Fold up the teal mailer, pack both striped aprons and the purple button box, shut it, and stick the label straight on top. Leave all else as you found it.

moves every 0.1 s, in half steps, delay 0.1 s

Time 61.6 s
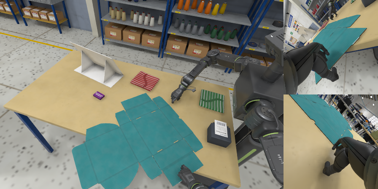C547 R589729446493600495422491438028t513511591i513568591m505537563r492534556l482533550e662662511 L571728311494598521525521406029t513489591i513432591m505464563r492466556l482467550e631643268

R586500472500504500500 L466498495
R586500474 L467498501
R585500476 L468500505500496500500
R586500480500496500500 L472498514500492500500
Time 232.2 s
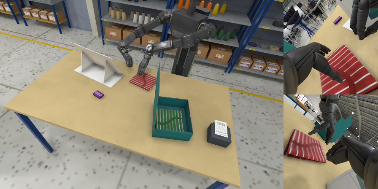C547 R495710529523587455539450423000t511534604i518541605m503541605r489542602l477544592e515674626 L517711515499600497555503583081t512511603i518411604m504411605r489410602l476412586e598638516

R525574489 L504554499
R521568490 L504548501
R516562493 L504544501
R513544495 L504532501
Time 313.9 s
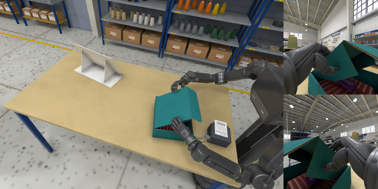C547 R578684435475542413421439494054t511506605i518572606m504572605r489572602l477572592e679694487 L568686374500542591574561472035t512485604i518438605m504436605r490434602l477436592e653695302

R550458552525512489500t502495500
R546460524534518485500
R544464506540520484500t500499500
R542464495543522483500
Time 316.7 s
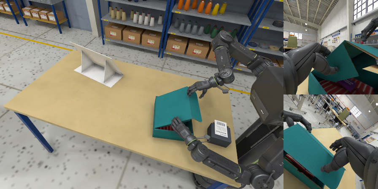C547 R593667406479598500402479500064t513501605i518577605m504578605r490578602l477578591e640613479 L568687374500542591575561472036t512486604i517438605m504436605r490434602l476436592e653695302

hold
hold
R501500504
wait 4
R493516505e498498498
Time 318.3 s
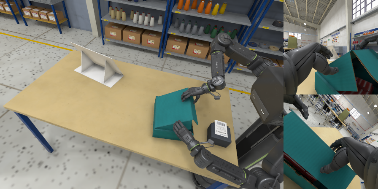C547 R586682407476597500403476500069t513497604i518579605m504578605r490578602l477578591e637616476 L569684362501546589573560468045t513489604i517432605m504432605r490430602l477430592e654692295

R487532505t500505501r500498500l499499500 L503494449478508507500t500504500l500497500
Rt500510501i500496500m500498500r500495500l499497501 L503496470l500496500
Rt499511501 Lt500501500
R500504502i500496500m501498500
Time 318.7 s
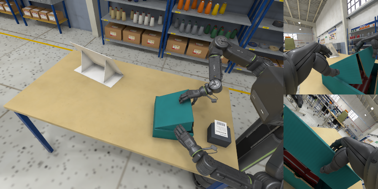C547 R585686408472596500404472500066t513499604i518578605m503577605r490574602l477573592e636620476 L569683356502554584570559460052t513493604i517428605m504429605r490428602l477426592e653688290

hold
Rt499506501l500501499
R502498502500500500500
hold
hold
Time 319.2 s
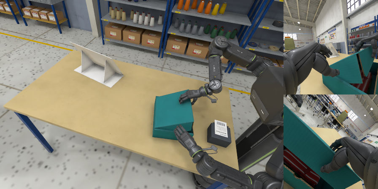C547 R585686408472596500404472500064t513500605i518577605m504577605r490573602l478571593e636620476 L569684356502555584570559459052t513493604i517428605m504429605r490428602l477426592e653687290

Ri499498501
hold
R502502502 L502498498498500502500
R500508502t499508500i500496500m500498500 L502498490493502503500
R497518503499500504500 L502498480484506507500
R499528504500500508500 L505496470474510508500
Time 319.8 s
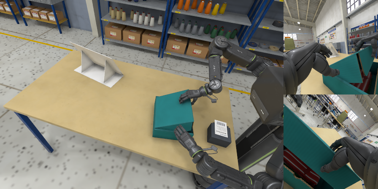C547 R585686408472596500404472499064t513500605i518577605m504576605r490573602l478571593e635620476 L569683355502556583569559458052t513493604i517428605m504429605r490428602l477426592e653687290

R501538504500500510500m500499500 L506496462464514513500
R505544503501500513500t500506500i500498500 L508494463458516513500
R512548501501500515500t501503500i500499500m500500501e488538491 L511494470456518515500
R515548499501500515500t501501500 L513494478456516515500
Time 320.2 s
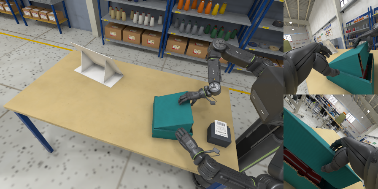C547 R584691408466594500406466500062t512501604i518576605m504576605r490573602l478571593e634626475 L570684349504570571562554443052t513493604i517428605m504429605r490428602l477426592e651680285

R515546499499500512500i500500501 L514494485462514514500
R511534498t500502501m500501500r500501500 L510496492473510510500
R506520499499500504500i500501500
hold
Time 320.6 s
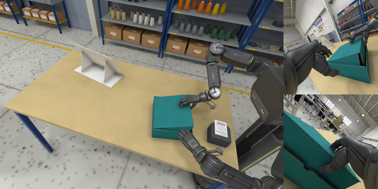C547 R586698408460592500408460500068t512497604i518577606m503578605r489573602l478572593e633631474 L572683346503583556554546430052t513493604i517428605m504429605r490428602l477426592e649676283

Rt501510501i500498500m500498500r500499500
Rt501511501i500496501 L502498500
Rm500497500
hold
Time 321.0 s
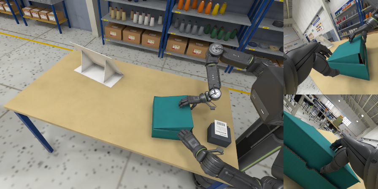C547 R586698408459591500409459500066t512499604i518577606m503578605r489574602l478572593e633631474 L572683346503584555553545428052t513493604i517428605m504429605r490428602l477426592e649676283

hold
L502498502
L501498504
hold
hold
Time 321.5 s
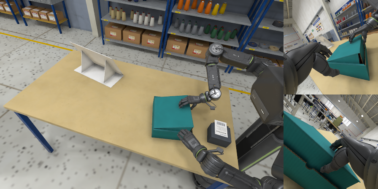C547 R586698408459591500409459500066t513499605i518577606m503578605r489573602l477572592e633631474 L572683346503583555553545429052t513493604i517428605m504429605r490428602l477426592e649676283

hold
R524502501500496500500t500508501i500497500 L502498502487504503500
R543504501t500503500i500499500m500499500l500501500e504498511 L501498504474508508500
R551512501500494500500t500499500i500499500m500501500r500501500 L503494503462512512500
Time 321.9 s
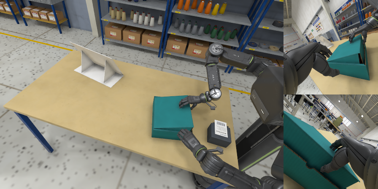C547 R588698408459591499409459499063t513502605i518577606m503577605r489573602l477573592e633631475 L571683346503586551552542426052t513493604i517428605m504429605r490428602l477426592e648675283

R543520501t500496499i500501500 L506490501462512512500
R528528502t500496500m500501500 L509486498464512513500
R516536502 L507484495467510511500
R508540502 L507484495469510510500e483462492
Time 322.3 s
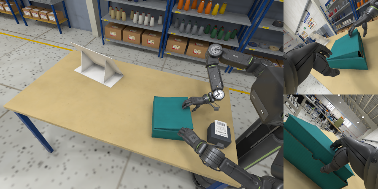C547 R594703408459591499409459497069t513498605i518580605m503580605r489575602l477573592e633634475 L572682345499595531544528415052t513493604i517428605m504429605r490428602l477426592e645670282

R506542501 L507484495471508510500e484454488
R504542501i500498501 L507484495471508510500e485448486
R504540501 L507484495471508510500e487450487
R504530501 L505488497e487464493
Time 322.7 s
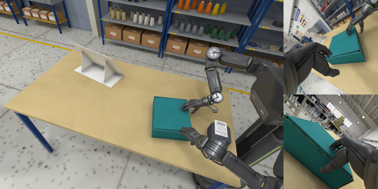C547 R594709408459591499409459497069t513498605i518579606m503580605r489575602l477573592e632638474 L573680344496599516539517409052t513493604i517428605m504429605r490428602l477426592e643663280

Ri500498500m500498500
L504496499496502501500
hold
L502498500
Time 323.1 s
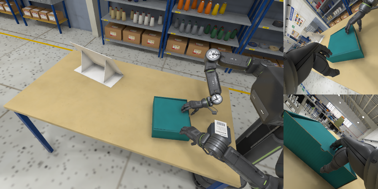C547 R594710408459591499409459497070t513498605i518580606m503581605r489575602l477573592e632640473 L573679343495599513537514408052t513493604i517428605m504429605r490428602l477426592e643660279

Ri500497501m500497501
R502494502t500501500i500498500m500496501r500498500 L502498502t500497500i500503500m500503500r500503500l500502500
R508456502t500507500i500493500m500491501r500492500l499494500e504464509 L508498502t500495500i500505500m500505500r500505500l500504500e498500502
R514416501498498498500t500511500i500491499m500488500r500488500l499490499e508428512 L514498501t500495500i500505500m500505500r500505500l500504500
R523392497498492500500t500510499i500491499m500489499r500489500e514410520 L519498498500496502500t500495500i500505500m500505500r500505500l499504500
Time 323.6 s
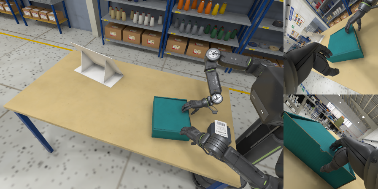C547 R595706408459591499409459497056t513504605i518573606m503573606r489567602l477567592e633636474 L573680343495599513538514408044t513489604i517432605m504433605r490432602l477430592e643660279

R534398493495484503500t500510500i500490500m500488500r500495500l500499499e521420525 L522498493502492502500t500496500i500505500m500505500r500505500l499504500
R543430489494474507500t500510500i500495500m500495500r500498500l500499500e524450532 L521500488502486502500t500496500i500505500m500505500r500505500l500504500
R552464487492464510500t500504500i500495500m500495500 L518502483503482503500t500496500i500505500m500505500r500505500l500504500
R555488483490456510500t500504500i500495500e533518556 L516502481503478503500t500496500i500505500m500505500r500505500l500504500
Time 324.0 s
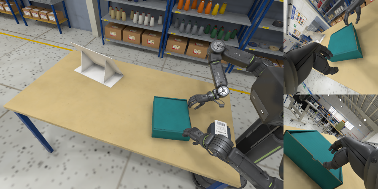C547 R601693405457590490412456485035t513515605i518564605m503562605r489562602l477563592e636626478 L576680341492599514544516412032t513484605i517439605m504440605r490439602l477435592e647660276

R557498482487452512500i500498500e542550569 L515502481505476505500t500496500i500505500m500505500r500505500l500504500
R560502480487450512500t501513498i500494499m500496499e552570579 L517502479505474505500t500496500i500505500m500505500r500505500l500504500
R561504483487450513500t500503500i500498500m500499500e562578581 L517502479505474505500t500496500i500505500m500505500r500505500l500504500e529486480
R561504483487448513500t500499500i500499500 L517502479505474505500t500496500i500505500m500505500r500505500l500504500e539482474
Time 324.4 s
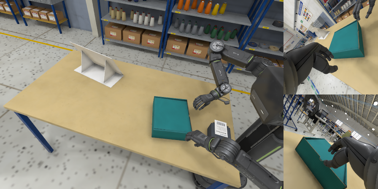C547 R610693402457586473421449466025t513522604i518559605m503560605r489562602l477563592e642635489 L578680338488598515555519419021t513479605i517445605m504446605r490445602l477440592e654657271

R559506482486448515500i500502501e563558565 L515502479505474503500t500495500i500505500m500505500r500505500l500505500e536478475
R559506482487448513500i500501500e566556555 L515502479505474503500t500495500i500506500m500505500r500505500l500505500
R559506482487450513500e563550551 L515502477503476503500t500495500i500506500m500505500r500505500l500505500
R557506482487450513500e554540541 L517502479505476505500t500495500i500506500m500505500r500505500l500506500
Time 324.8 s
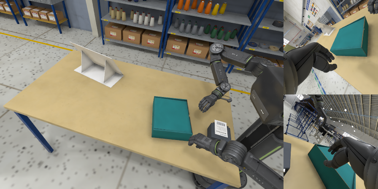C547 R618693399459581458434442452029t513518604i518560605m503560605r489562602l477563592e652643498 L580681335485598516564522427010t513474605i517451606m504452606r490451602l477446592e660654267

R557506482487448513500 L517502479505476505500t500495500i500506500m500505500r500505500l500506500
R558506480487448513500 L517502479505474505500t500495500i500505500m500505500r500505500l500506500
R558506480487448513500 L515502479505474503500t500495500r500504500l500506500
R558506480487448513500 L515502479503474503500t499495500l500505500
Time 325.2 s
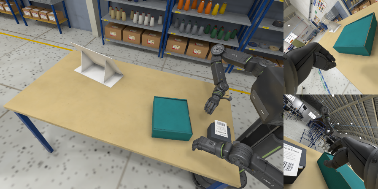C547 R626694395467575442453434441030t513518604i518560605m503560605r489562602l477563592e659648503 L582681331480597516573525436000t513469605i517457606m504458606r490457602l477453592e666648263

R558508480487448512500e548560515 L515502479503474505500t499495500
R555508482489450512500e533548507 L517502479503474505500t500492497i500505498m500502498
R553512483489452512500e497514495 L517502479505474505500t502486494i499508497m500504498
R554512479489450512500e454476477 L517502479505476503500t501493497i500504498m500502499
